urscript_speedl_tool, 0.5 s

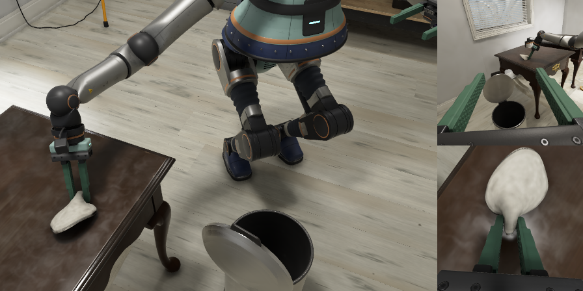R -323 736 550, 5 89 -46, -100 1 -9, 19. L 446 454 829, -86 7 -51, -51 3 86, 80. Camera 1327, 0 72 70, 100 0 0

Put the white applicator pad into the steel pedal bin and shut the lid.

speedl(in_tool([0.047, -0.020, -0.088, 0.01, 0.00, -0.01]), a=5) # right
rq_move(197) # right
speedl(in_tool([0.000, 0.000, 0.000, 0.00, 0.00, 0.00]), a=5) # left
rq_move(0) # left
